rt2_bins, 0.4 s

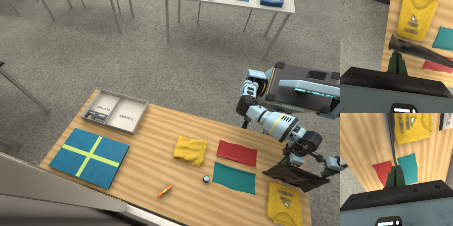R 577 -53 247, 13 1 -99, 99 -1 13, 2. L 576 144 241, 13 1 -99, 0 -100 -1, 3. Base. Camera 1008 -519 1136, -51 -19 -84, -32 95 -2

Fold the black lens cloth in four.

0 115 128 101 128 128 128 253 112 128 101 128 128 128 253 128 128 128
